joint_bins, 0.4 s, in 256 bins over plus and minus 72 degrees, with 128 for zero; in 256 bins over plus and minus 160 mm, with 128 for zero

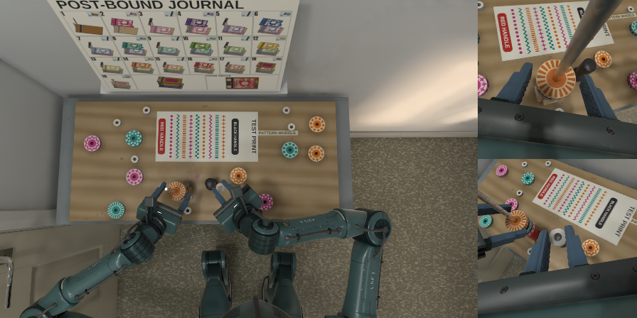R joints 91 14 -66 108 63 -85 -130, 455 88 253, 53 47 -70, 65 -76 -1, 22. L joints 83 76 -72 134 70 -62 -141, 450 222 169, 65 -30 -70, -41 -91 0, 67. Torso joints 252. Base. Camera 411 47 1185, 13 -1 -99, -1 -100 1

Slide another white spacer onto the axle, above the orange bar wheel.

140 104 135 97 144 134 102 1 129 147 132 137 138 130 122 155 128 128 128 128
